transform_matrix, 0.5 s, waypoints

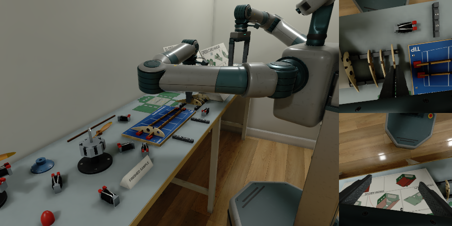R 443 -100 189, 0 0 -100, 0 100 0, 128. L 490 242 44, 1 -1 -100, -34 94 -1, 3. Base. Camera -237 1002 433, 69 -60 -40, -66 -75 -2
right matrix: -1.000 0.000 -0.004 0.443 0.000 1.000 -0.001 -0.100 0.004 -0.001 -1.000 0.189; gripper: 0.128
left matrix: -0.939 -0.344 0.006 0.490 -0.344 0.939 -0.009 0.242 -0.002 -0.011 -1.000 0.044; gripper: 0.003
base: 0.000 0.000 0.000

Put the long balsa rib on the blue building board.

right matrix: -1.000 0.000 -0.002 0.442 0.000 1.000 -0.002 -0.100 0.002 -0.002 -1.000 0.189
left matrix: -0.939 -0.344 0.001 0.462 -0.344 0.939 -0.007 0.344 0.001 -0.007 -1.000 0.081; gripper: 0.000
